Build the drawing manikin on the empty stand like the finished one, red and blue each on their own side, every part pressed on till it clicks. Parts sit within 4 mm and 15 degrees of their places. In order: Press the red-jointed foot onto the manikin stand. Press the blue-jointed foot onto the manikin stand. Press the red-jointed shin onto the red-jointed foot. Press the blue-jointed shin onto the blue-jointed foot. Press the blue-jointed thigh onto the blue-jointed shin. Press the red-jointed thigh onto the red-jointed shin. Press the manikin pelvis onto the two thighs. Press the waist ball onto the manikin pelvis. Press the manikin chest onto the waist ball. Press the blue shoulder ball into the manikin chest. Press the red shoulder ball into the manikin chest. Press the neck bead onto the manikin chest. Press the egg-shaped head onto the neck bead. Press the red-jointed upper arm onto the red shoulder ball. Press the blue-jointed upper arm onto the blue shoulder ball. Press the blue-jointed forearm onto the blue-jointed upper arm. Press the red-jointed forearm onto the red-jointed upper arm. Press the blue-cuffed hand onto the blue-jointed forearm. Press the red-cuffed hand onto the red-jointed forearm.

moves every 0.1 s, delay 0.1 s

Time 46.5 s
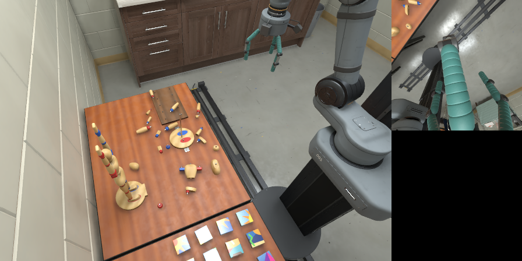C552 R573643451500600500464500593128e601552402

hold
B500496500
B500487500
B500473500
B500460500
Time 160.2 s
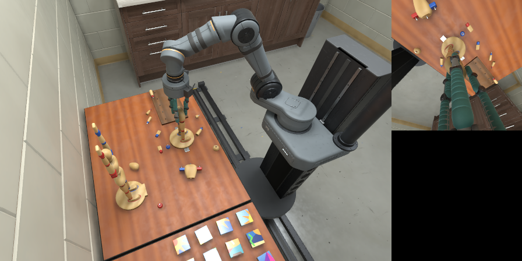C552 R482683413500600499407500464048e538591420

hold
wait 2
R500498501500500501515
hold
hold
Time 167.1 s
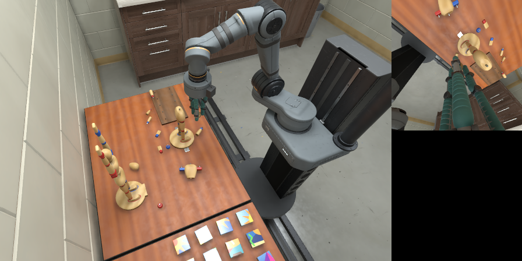C552 R499672408501600501403502475029e552585421

R464477513500527501500e473510500
R471492510499522501500
R480505507499516501500
R489511503499508501500
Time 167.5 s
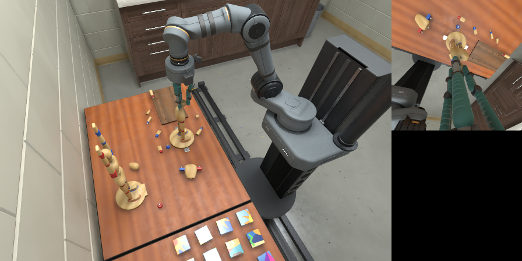C552 R485665413501600500401501511029e542589421

R496510501500503501500
R500507501
hold
hold
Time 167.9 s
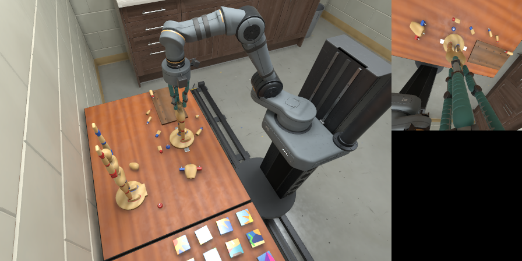C552 R484668414500600500401500516029e542589422

hold
hold
R499504500500500501500
R499508499
R500507499500500501500
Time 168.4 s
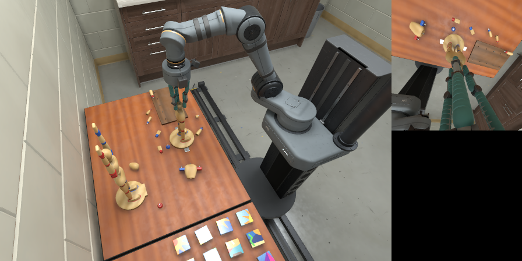C552 R484670414499600500401499515029e542589422

R500505500
R500503501
R500502500
R500502500
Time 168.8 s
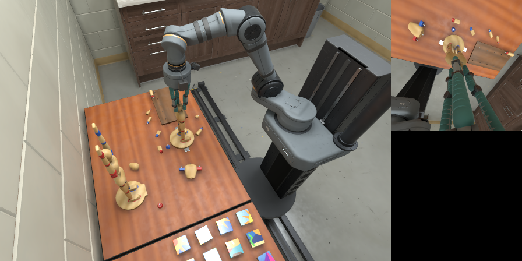C552 R484672414499600500401499515029e542589422

R500502500
hold
hold
hold
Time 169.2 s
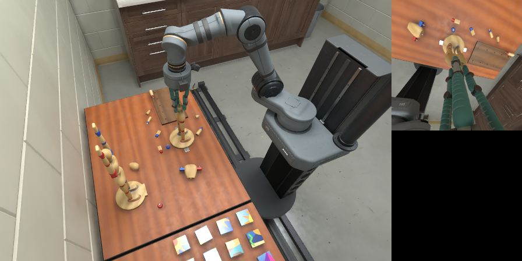C552 R484672414499600500401499515029e542589422

R500502500
R500504500
R500505500
R500505500
R500506500
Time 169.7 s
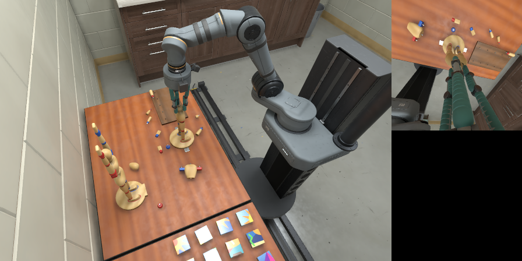C552 R484673414499600500401499516029e542589422

R500508500
R500510500
R500512500
R500513500500500498500
